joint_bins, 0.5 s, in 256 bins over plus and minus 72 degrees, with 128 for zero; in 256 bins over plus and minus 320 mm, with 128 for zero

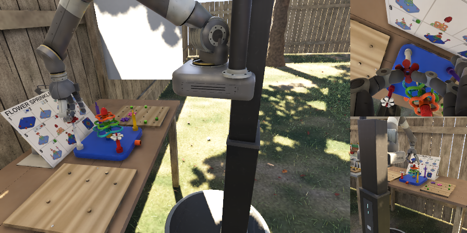R joints -40 51 -27 91 16 53 46, 622 209 176, -1 0 -100, 49 -87 0, 12, tips 0 -21 158, 30 95 176, 0 15 160, -30 95 176. Torso joints 919. Base. Camera -104 833 559, 32 -84 -43, -94 -33 -5

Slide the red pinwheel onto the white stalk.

129 128 129 129 130 125 128 0 128 128 128 128 128 128 128 128 128 128 128 128 128 128 128 128
